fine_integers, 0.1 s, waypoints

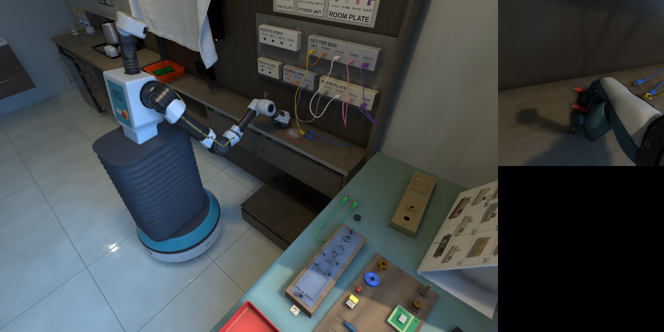R 611 -410 739, 25 32 -91, 74 -67 -3, 14, tips 17 26 107, 17 67 108, 6 43 75, -10 40 67, -22 39 60. Base. Camera -471 -1176 1643, 52 51 -68, 65 -76 -7
61079,-41049,73931,-26520,-11611,-5425,1389,1712,2638,10671,1733,6718,10795,644,4335,7466,-996,4018,6660,-2153,3876,5994,0,0,0

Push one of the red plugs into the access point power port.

60879,-40897,73828,-26498,-11449,-5388,1385,1715,2618,10679,1732,6708,10869,643,4337,7478,-1010,4015,6592,-2131,3876,6002,-5,-3,-2
